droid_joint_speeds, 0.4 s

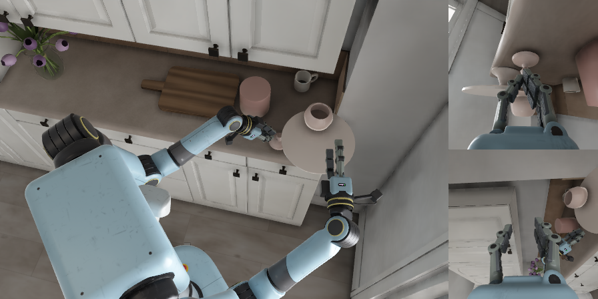R joints 24 0 97 70 -61 -143, 606 -55 1276, 57 82 0, 0 0 -100, 45. L joints 14 1 89 13 -65 -19, 585 200 976, 60 -19 -77, 31 95 0, 0. Torso joints 637. Camera 128 -356 2261, 20 41 -89, 85 -52 -5

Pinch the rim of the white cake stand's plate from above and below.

[0.00, 0.00, 0.00, 0.00, 0.00, 0.00, 0.57, -0.01, 0.00, 0.02, 0.00, -0.01, 0.00, 1.00, 0.000]
